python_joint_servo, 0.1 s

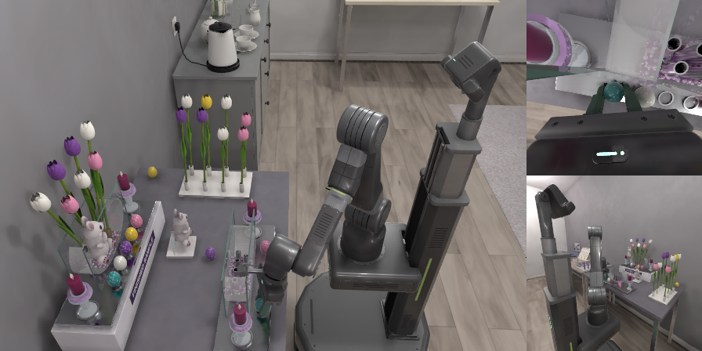R joints -57 28 103 -16 39 54, 390 325 48, 25 6 -97, 26 -97 1, 34. Torso joints 301. Base. Camera 329 1035 1123, 5 -77 -64, -100 -6 -1
arm.servo_j([-1.000, 0.489, 1.795, -0.282, 0.686, 0.941])
arm.gripper.move(0.034)
torso.move(0.301)
base.move(0.000, 0.000, 0.000)

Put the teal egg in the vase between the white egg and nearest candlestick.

arm.servo_j([-0.999, 0.500, 1.800, -0.287, 0.673, 0.947])
arm.gripper.move(0.049)
